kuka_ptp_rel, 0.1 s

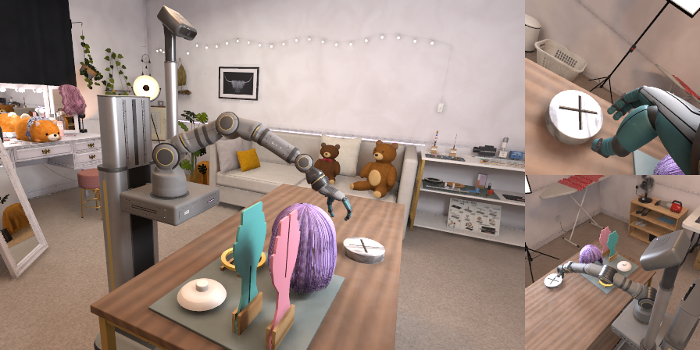R joints -27 56 -24 65 2 19 38, 706 121 132, 19 12 -97, 95 -29 15, 43, tips 13 11 104, 18 68 106, 3 67 105. Torso joints 482. Base. Camera 880 -904 522, -41 88 -25, 90 43 5

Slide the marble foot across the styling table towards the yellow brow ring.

PTP_REL {A1 -0.03, A2 3.16, A3 -0.61, A4 -3.37, A5 0.33, A6 0.34, A7 1.47}
GRIP(43.9)
